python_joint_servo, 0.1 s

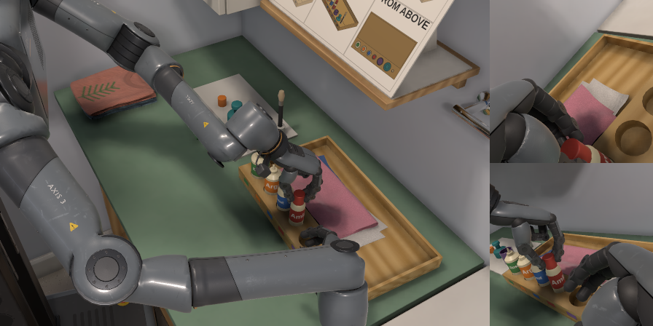R joints 23 53 -16 65 117 -81 -26, 527 -326 142, -42 67 -61, 85 52 -1, 53, tips 17 12 124, 27 81 125, 6 81 125, -13 40 67. L joints 54 -1 -68 64 15 -70 75, 587 -175 120, -2 -2 -100, -100 8 2, 15, tips 17 -28 123, 25 -60 125, 6 -60 125, -14 -43 56. Torso joints 743. Camera 261 -930 991, 19 70 -69, 96 -27 -1
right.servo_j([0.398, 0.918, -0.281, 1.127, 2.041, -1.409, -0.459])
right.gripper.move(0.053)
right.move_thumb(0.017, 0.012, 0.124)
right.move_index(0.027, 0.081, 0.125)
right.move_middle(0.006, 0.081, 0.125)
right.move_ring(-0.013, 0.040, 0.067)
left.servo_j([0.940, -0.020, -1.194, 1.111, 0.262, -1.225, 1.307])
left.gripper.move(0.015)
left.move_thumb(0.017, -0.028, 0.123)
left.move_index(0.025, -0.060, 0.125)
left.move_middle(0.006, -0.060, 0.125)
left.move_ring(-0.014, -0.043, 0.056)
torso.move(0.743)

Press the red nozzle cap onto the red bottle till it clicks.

right.move_ring(-0.013, 0.041, 0.066)
left.servo_j([0.936, -0.023, -1.198, 1.105, 0.259, -1.218, 1.310])
left.gripper.move(0.001)
left.move_thumb(0.020, -0.053, 0.115)
left.move_index(0.024, -0.047, 0.120)
left.move_middle(0.006, -0.047, 0.119)
left.move_ring(-0.013, -0.042, 0.057)
